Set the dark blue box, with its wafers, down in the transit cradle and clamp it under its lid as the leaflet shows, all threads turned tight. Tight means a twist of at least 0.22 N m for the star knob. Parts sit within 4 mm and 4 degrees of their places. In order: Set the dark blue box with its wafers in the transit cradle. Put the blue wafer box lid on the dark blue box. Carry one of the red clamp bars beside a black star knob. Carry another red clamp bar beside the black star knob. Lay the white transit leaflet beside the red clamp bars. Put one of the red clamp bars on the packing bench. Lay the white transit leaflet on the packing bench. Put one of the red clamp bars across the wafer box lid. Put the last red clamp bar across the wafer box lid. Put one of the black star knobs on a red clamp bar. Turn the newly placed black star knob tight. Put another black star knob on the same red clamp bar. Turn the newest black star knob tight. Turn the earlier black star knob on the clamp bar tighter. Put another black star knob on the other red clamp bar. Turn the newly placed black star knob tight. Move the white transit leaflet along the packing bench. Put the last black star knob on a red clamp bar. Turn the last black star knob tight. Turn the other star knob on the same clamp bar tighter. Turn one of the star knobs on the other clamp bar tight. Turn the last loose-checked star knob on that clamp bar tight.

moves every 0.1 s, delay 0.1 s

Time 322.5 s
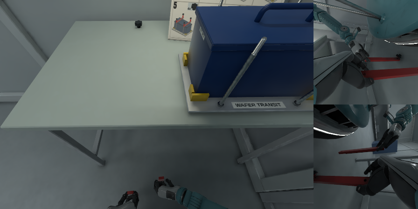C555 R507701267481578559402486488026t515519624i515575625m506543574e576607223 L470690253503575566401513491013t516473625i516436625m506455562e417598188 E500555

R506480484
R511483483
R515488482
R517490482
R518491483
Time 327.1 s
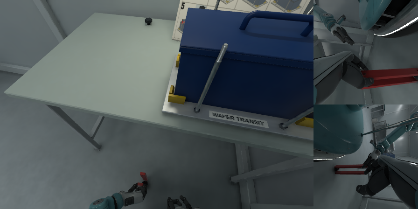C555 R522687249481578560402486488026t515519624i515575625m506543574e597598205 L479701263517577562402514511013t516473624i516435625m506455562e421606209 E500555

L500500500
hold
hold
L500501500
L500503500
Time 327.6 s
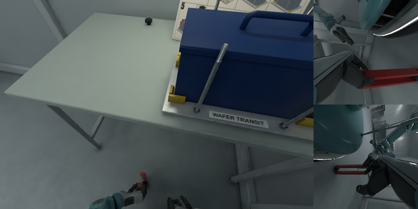C555 R522687249481578560402486488026t515519624i515575625m506543574e597598205 L479701263517577562402514511013t516473624i516435625m506455562e422606209 E500555

L500504500
L501504500
L501504500
L500504500
L500503499
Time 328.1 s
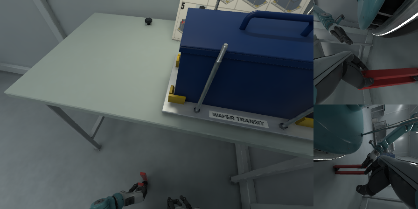C555 R522687249481578560402486488026t515519624i515575625m506543574e597598205 L479703263517577562402514511013t516473624i516435625m506455562e424607211 E500555

L500501498501500500500
L499501497
L499501497501500500500
L499501497501500500500
L499501497501500500500
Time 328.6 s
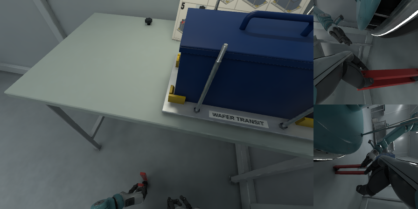C555 R522687249481578560402486488026t515519624i515575625m506543574e597598205 L479704262517576563402514511013t515473624i516435625m506455562e425607210 E500555

hold
hold
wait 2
L500501501
L500501502
hold
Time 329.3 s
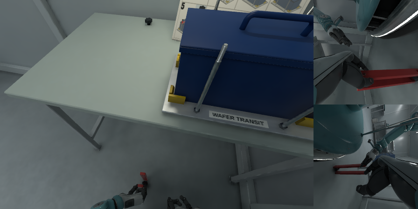C555 R522687249481578560402486488026t515519624i515575625m506543574e597598205 L479704261518575564402514511012t515472624i516435625m506455562e426607210 E500555

L500501501
L500501501t501487497i502512497
Lt500495499i500504499
Lt500501500i500499500
Lt500501500i500499500
Li500501500
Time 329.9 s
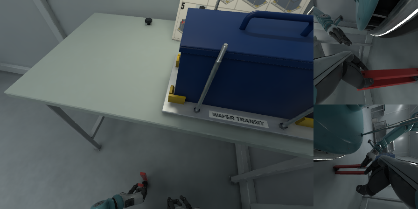C555 R522687249481578560402486488026t515519624i515575625m506543574e597598205 L479704262517575564402514511015t514474625i515433625m506455562e426607210 E500555

Li500501500
Lt500504500i500497500
Lt501510500i500491500m500501505
Li500490500m500502507
Lt501505500i500495500m500502508
Lt500501500m500500506
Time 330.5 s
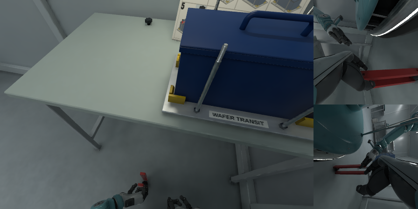C555 R522687249481578560402486488026t515519624i515575625m506543574e597598205 L479704262517575563402514511028t515483625i515424625m506457569e426607210 E500555

Lt500499500m500499505
hold
hold
hold
hold
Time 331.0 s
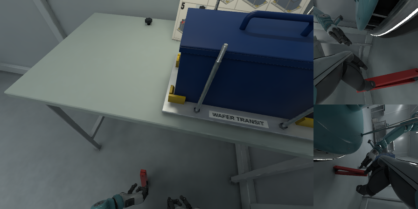C555 R522687249481578560402486488026t515519624i515575625m506543574e597598205 L479704262517575563402514511027t515482625i515424625m506456574e426607210 E500555

hold
hold
hold
hold
hold
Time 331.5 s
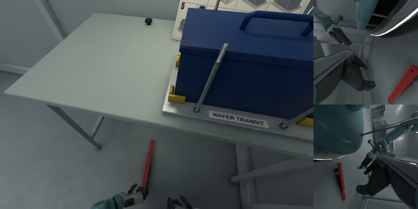C555 R522687249481578560402486488026t515519624i515575625m506543574e597598205 L479704262517575563402514511027t515482625i515424625m506456574e426607210 E500555

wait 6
Rt500497501i500503501m500500503
Rt500489502i501510502m499502517
Rt500479501i502519501m498521540
Rt500475498i503525498m498545546
Rt500480497i503517498m499554533
Ri504512498m500542513
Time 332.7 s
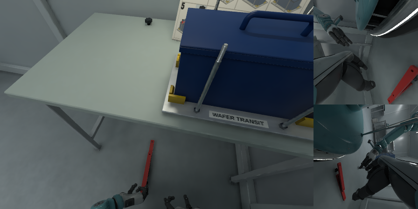C555 R522687249481578560402486488074t515496625i517598626m504572620e597598205 L479704262517575563402514511027t515482625i515424625m506456574e426607210 E500555

Rm500524501
Rm500511499
hold
Lt500502501i500497501m500500503
Lt500510501i501488501m499497518
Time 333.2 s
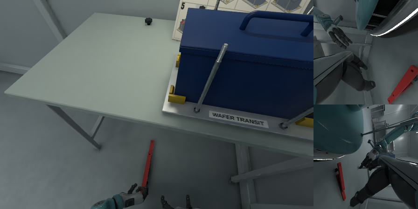C555 R522687249481578560402486488096t515488623i521604625m504606625e597598205 L479704262517575563402514511028t515483625i515424626m506456574e426607210 E500555

Lt500520500i504478500m498478541
Lt500524499i503477499m498456545
Lt500521497i504485498m499446532
Li503491498m500457512
Lm500477502
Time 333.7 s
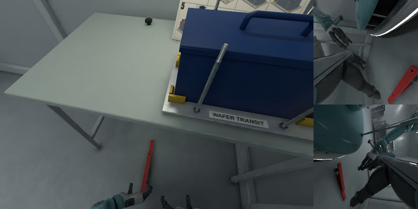C555 R522687249481578560402486488096t515488623i521604625m504606625e597598205 L479704262517575563402514511095t515510623i520398625m504404626e426607210 E500555

Lm500490499
hold
Li500499500
hold
hold
R500499500 L500499500
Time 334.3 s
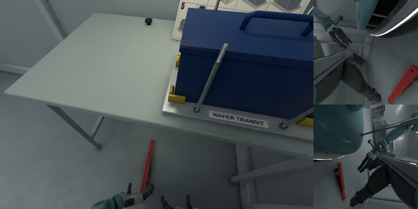C555 R522687249481578560402486488096t515488623i521604625m504606625e597598205 L479704262517575563402514511096t515512623i521394624m504394625e426607210 E500555

R500496501e500497499 L500496501e501497500
R500493501e499493498 L500492501501500500500e502493500
R500489501e499489498 L500488501e502489500
R500485500501500500500e500486498 L500485500e501486499
R500481500e500483497 L500482500e501482499
